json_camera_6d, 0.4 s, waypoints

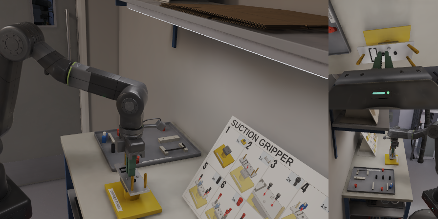R -101 184 973, -6 92 38, 38 37 -85, 8. Base. Camera 644, 6 -92 -38
{"arm": {"position": [-0.101, 0.184, 0.973], "rotation": [0.922, -0.095, 0.375, 0.382, 0.373, -0.845], "gripper": 0.008}, "base": [0.000, 0.000, 0.000]}

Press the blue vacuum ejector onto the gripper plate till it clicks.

{"arm": {"position": [-0.101, 0.185, 0.973], "rotation": [0.919, -0.106, 0.379, 0.390, 0.374, -0.841], "gripper": 0.023}, "base": [0.000, 0.000, 0.000]}
